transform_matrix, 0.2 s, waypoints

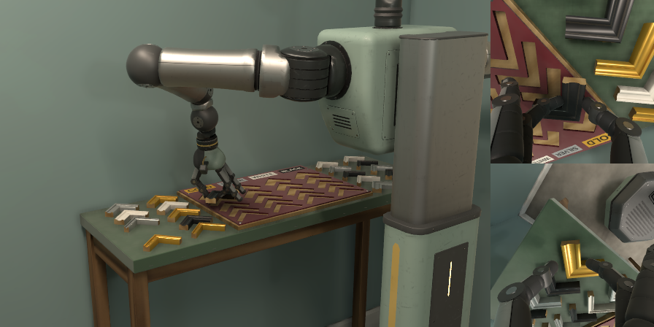R 346 -487 47, 9 11 -99, -69 72 2, 38, tips 0 -29 145, 23 101 131, 0 27 147, -23 101 131. L 486 225 58, 9 -14 -99, 71 70 -4, 24, tips 0 22 144, 23 -83 144, 0 -19 146, -23 -83 144. Base. Camera -981 1088 636, 80 -53 -28, -56 -83 -1
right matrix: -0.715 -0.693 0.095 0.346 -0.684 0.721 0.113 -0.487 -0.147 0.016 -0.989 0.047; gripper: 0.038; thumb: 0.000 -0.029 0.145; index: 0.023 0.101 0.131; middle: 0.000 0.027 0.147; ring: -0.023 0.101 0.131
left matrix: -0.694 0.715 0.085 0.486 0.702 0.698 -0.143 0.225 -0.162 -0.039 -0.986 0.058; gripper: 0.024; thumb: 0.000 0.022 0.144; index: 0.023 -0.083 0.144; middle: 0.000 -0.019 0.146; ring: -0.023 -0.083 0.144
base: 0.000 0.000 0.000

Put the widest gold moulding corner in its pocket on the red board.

right matrix: -0.715 -0.693 0.095 0.346 -0.684 0.721 0.113 -0.488 -0.147 0.016 -0.989 0.046; index: 0.023 0.102 0.129; ring: -0.023 0.103 0.129
left matrix: -0.694 0.715 0.084 0.499 0.702 0.698 -0.142 0.170 -0.160 -0.039 -0.986 0.059; gripper: 0.009; thumb: 0.000 0.003 0.136; index: 0.023 -0.088 0.140; middle: 0.000 0.011 0.132; ring: -0.023 -0.088 0.140
